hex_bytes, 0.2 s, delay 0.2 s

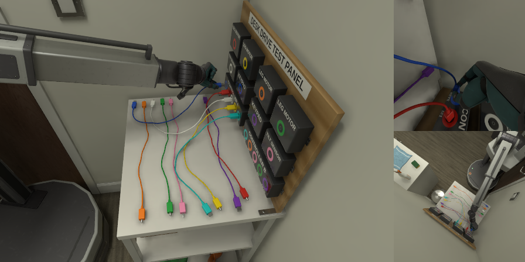R 88 554 794, 75 64 18, -23 -1 97, 0, tips 16 36 121, 16 63 122, 7 32 70, -8 29 64, -17 31 56. Base. Camera 644, 2 72 69, 100 -2 0

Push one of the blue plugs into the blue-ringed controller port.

7EC7F781E800800800FFF800800800800800800800800800800800800800800800800800800
